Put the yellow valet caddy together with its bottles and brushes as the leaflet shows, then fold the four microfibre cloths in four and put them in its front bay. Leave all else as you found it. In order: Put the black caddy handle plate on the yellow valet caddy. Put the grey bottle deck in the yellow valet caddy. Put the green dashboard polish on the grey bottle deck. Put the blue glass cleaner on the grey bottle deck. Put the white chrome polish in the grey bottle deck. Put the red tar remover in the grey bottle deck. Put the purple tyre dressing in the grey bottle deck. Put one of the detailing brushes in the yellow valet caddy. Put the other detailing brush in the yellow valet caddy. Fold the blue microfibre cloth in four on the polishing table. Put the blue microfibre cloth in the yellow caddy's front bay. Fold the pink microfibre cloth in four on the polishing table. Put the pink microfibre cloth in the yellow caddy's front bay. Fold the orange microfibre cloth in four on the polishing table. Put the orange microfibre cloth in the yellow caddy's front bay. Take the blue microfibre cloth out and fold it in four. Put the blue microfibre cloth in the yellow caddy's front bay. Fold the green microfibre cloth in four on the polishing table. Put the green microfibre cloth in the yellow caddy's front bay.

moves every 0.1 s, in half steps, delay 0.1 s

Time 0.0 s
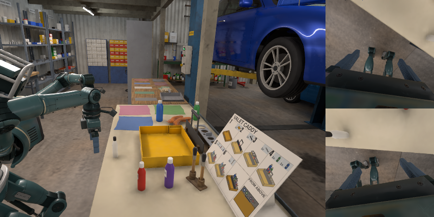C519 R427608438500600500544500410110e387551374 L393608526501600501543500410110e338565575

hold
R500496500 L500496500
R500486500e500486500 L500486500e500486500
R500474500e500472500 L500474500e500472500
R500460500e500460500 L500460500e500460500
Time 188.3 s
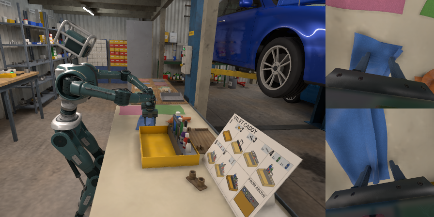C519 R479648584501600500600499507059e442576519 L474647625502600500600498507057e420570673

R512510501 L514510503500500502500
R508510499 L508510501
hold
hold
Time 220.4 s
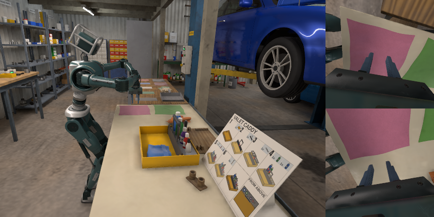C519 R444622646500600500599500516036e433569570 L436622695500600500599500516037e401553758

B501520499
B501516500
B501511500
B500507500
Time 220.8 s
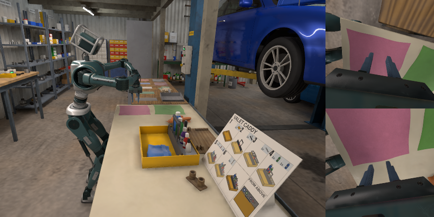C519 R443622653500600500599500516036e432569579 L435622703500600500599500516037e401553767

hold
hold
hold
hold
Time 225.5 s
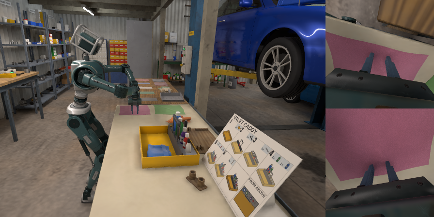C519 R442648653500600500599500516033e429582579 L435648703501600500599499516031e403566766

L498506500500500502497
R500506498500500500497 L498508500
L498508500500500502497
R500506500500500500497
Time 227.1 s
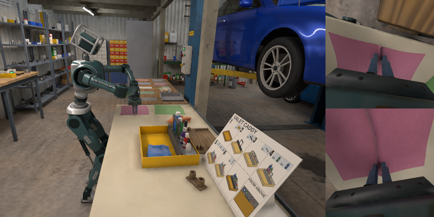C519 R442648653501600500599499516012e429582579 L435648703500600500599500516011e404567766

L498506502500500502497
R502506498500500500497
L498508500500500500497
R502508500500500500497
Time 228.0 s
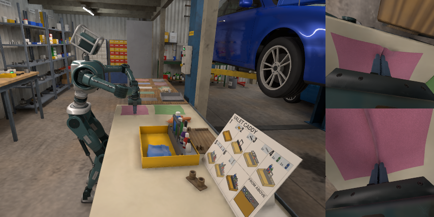C519 R442648653501600501599499517002e429582579 L435648703501600500599500516002e403567766

hold
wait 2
R500486500498502502490 L498486500500500502490
R500466500 L498466500
R500450502 L502450502
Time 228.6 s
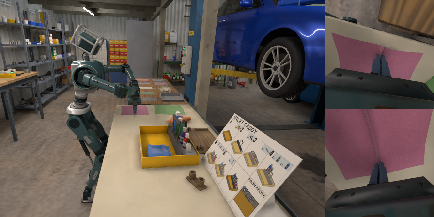C519 R442646653500600500599500516002e429582579 L434646703500600500599500516002e403566766

R500448500 L500448500
R500450500 L500448500
R500450500 L502450500
R500450500 L502450502
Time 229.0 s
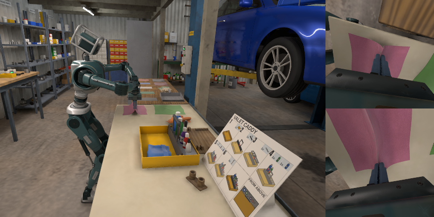C519 R442636653500600500599500516002e430577579 L435635703500600500599500516002e402561768

R502448502 L502450502
R506450501 L504450502
R508450501 L508450501
R508450501 L510450501
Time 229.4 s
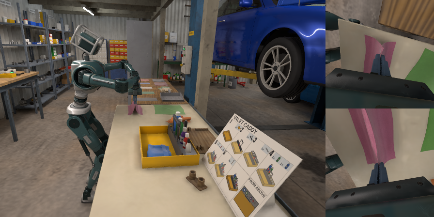C519 R443625653500600500599500516002e430573579 L435625704500600500599500516002e401556769

R510452503e505470506 L510452501e498472496
R518458504 L520458502
R531464505 L531466505
R539468506 L539470506
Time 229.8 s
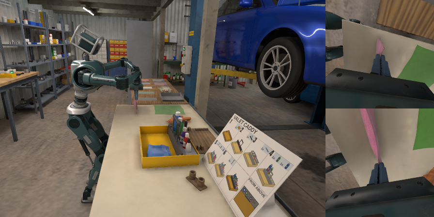C519 R446615653500600500599500516002e431567580 L439615704500600500599500516002e400551768

R541472508 L541472508
R543480508 L545480508
R547492508 L547492508
R551498507 L551500507
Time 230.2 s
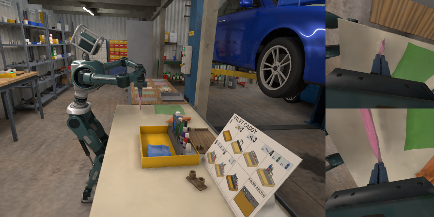C519 R455610655500600500599500516002e432564583 L447610706499600500599501516002e402550765

R551500507 L551500507
R551498507 L551498509
R549498509 L549500509
R551502509 L549504509
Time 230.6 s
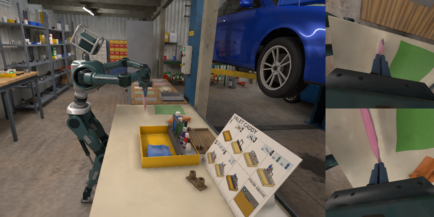C519 R465610656499600500599501516002e434564588 L458610707499600500599501516002e405551761

R549506507 L549506507
R549510507 L549508507
R545510508 L545510508
R529508505 L529508505
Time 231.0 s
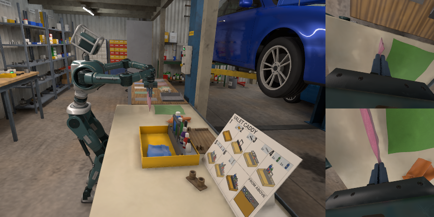C519 R476611658499600500599501516002e435564595 L468611709499600500599501516002e409553755

R510502501
hold
hold
R500500500
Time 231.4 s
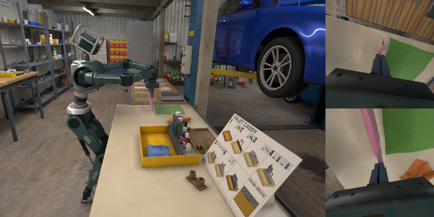C519 R478612658500600500599500516002e436565597 L470612709499600500599501516002e410554753

hold
hold
hold
hold
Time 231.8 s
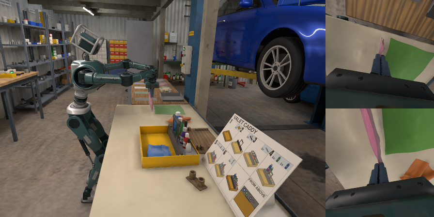C519 R478612658500600500599500516002e436565597 L470612709499600500599501516002e410554753

hold
hold
hold
hold
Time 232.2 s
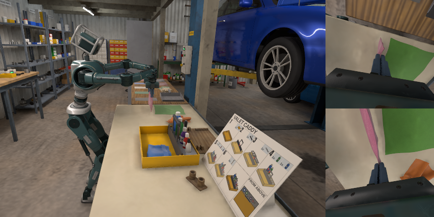C519 R478612658500600500599500516002e436565597 L470612709499600500599501516002e410554753

hold
hold
hold
hold
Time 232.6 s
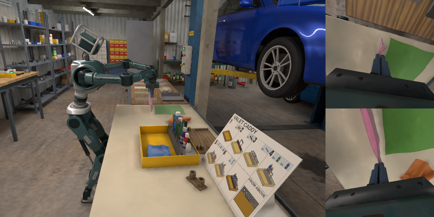C519 R478612658500600500599500516002e436565597 L470612709499600500599501516002e410554753

hold
hold
hold
hold
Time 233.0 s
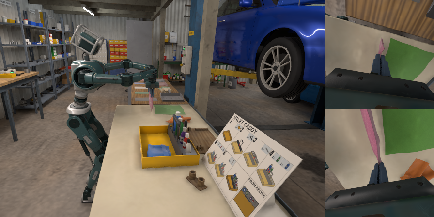C519 R478612658500600500599500516002e436565597 L470612709499600500599501516002e410554753

hold
hold
hold
hold
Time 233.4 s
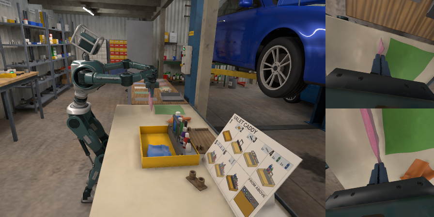C519 R478612658500600500599500516002e436565597 L470612709499600500599501516002e410554753

hold
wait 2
R490508499e499500492 L492508499498500500500
R480518498e499504486 L482518496
R476522496e496506480 L476522496
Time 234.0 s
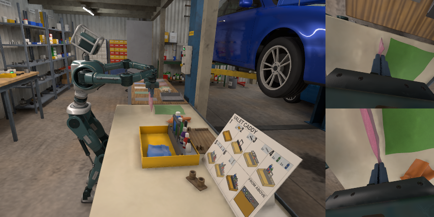C519 R477612658500600500599500516002e436565597 L470612709499600500599501516002e410554754

R476522498 L475520494
R474518496 L474518496
R471518495 L471518495
R473516494 L472516497500500498500e491494515
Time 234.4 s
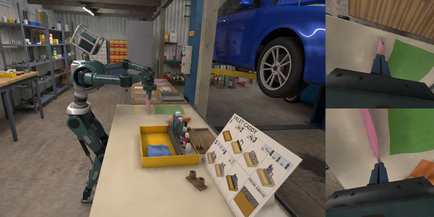C519 R472617658500600500599500516002e435566593 L465617708499600499599501516002e408556757

R473518494502500498500 L473516494e491498515
R474518496502500496500 L473516494502500496500e491500515
R473516494502500496500 L474518496502500496500
R472516497502500496500 L474516496501500494500
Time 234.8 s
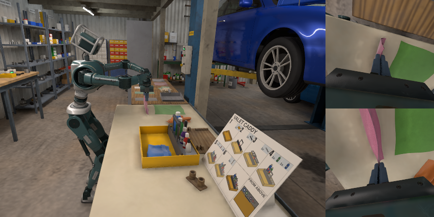C519 R466620657502600500599498516002e434568588 L459620707501600500599499516002e406555760

R474516496499500494500 L474514496499500494500
R476518496499500492500 L473516494501500492500
R476518496501500490500 L476518496501500492500
R475520494503500490500 L478520496503500490500
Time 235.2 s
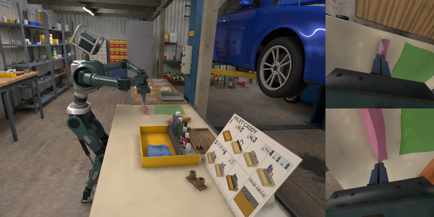C519 R461624656506600501599494516002e433570585 L454623706506600500598494516002e404556764

R478520496503500488500 L478520496503500488500
R480520496503500488500 L478518496503500486500
R478520496501500488500 L478518496501500488500
R478520496501500488500 L478520496501500488500
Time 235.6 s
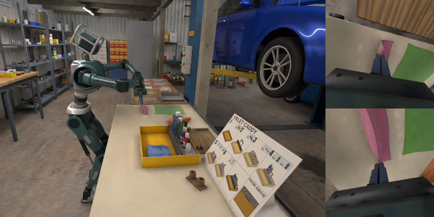C519 R456628655515599503598485516002e431572580 L449628706515599502598485516002e402556767

R478520496503500486500 L480520496503500486500
R480520496502500484500 L480520498502500484500
R480522496502500484500 L480520496502500484500
R482520498502500484500 L480520496502500484500
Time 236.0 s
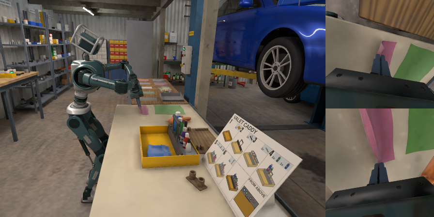C519 R451632654525597504596475515002e430575577 L444632705525597503596475516002e401558769

R480520496502500484500 L480522496504500484500
R480522496502500484500 L480520498504500484500
R480522496502498484500 L480520498502500484500
R482522496502498484500 L480520498502500484500
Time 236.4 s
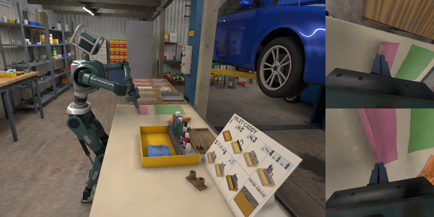C519 R447636654536593506592463514002e428578576 L440636704536593505592463515002e401560769

R482520496502500482500 L480522498504500484500e507514491
R482520496502500482500 L482522496504500484500
R480520496502500484500e496518502 L480520496502500484500
R478518498503500486500e498514504 L478518496502500484500
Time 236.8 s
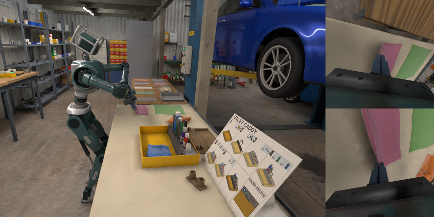C519 R443641653548588508586452514002e427582575 L436640703547588507587452514002e402563768

R478516498503500486500 L480516496503500486500
R488510497 L486510497501500492500
R496504498
hold
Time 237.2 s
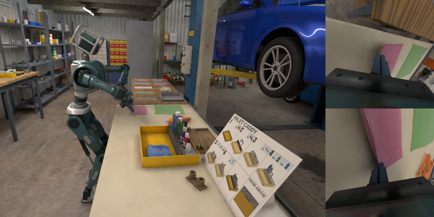C519 R439644652556583509582444513002e427585575 L432643703556583508582444513002e403568767

hold
hold
hold
R500500500500500498522 L500500500500500500522
hold
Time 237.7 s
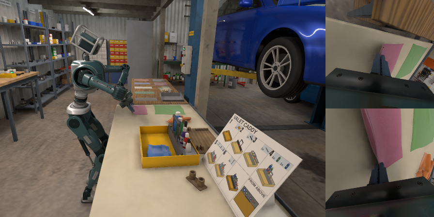C519 R439644652555583509582444513002e427585575 L432643703555583508582444513003e403568767

R500502500500500500500
R500500500
hold
hold
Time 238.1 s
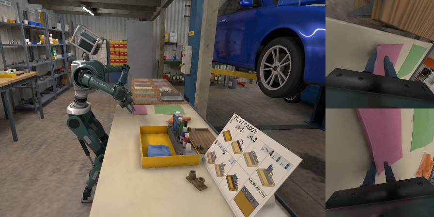C519 R439644652556583509582444513024e427585576 L432643703556583508582444513024e403568767

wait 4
L500502500
hold
L500502500
hold
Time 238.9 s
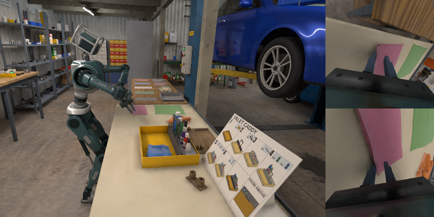C519 R439644652556583509581444513024e427585576 L432644703555583508582444513024e403568767

hold
R494494499 L494494499
R488488497 L488486499
R486484497 L486482499
R486484497 L486482497
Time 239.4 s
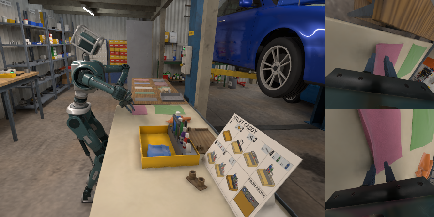C519 R438642652556583509581444513024e427585575 L430642703556583508582444513024e403567767

R486484497 L486482497
R486484497 L486484497
R490490499 L490490499
hold
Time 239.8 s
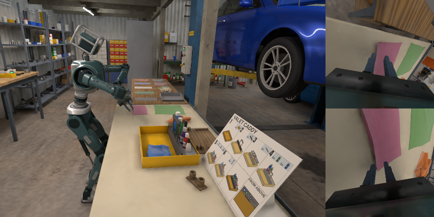C519 R435639651556582509581443513024e427584575 L427638702556583508582444513024e403566767

hold
hold
R501490506503510510512 L499482508499498510512
R501480510508520517500 L496464518498498522500
R503474514510526521500 L494454523497500528500
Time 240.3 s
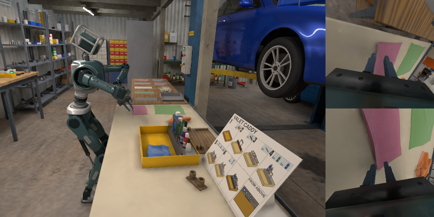C519 R435638652554584508583445511027e427584576 L427637703553584508583446514028e402565768

R501474512510524521500 L494456523497500528500
R503474512510524521500 L496458526496500526500e465458529
R503474514508526519500 L499462532496500524500
R503476516508526519500 L504466540496500522500
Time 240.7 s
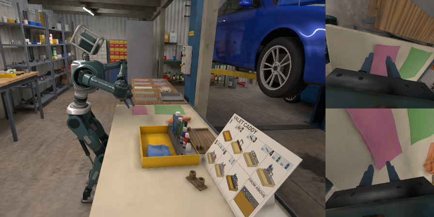C519 R435633654542591506591459492036e428582577 L426628708536593507592463515036e395555775

R505480516508526517500 L506470544496498520500
R510484519507528515500 L508472545496498520500
R512488523505530512500 L508474547496500520500
R514490525505530512500e511494529 L508472547496500520500
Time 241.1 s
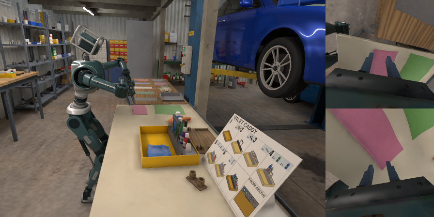C519 R436628658531595504592471472036e430582581 L427621716521598504596479516036e387552782

R514490525505530512500e509498529 L508472547496500520500
R514488525505532512500e509500527 L508472545498500522500
R514490523505532512500 L506474544498500520500
R516490523505530510500 L505482528497500512500
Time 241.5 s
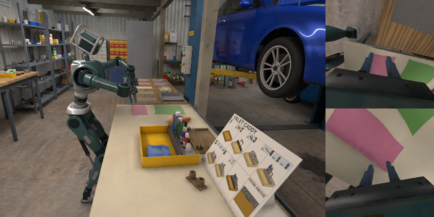C519 R439626663523597502585480451036e432582588 L429616726506600501598494517036e381551785

R514488525505530510500
R514488525505530512500
R514490525505530512500
R514492525505532512500
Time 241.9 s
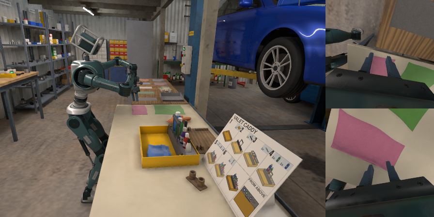C519 R443624668516599501573489433036e433582593 L429613730500600500599500517036e380551786

R514492525505532510500
R512496523503532508500
R510504519501532506500
R510506517501532506500
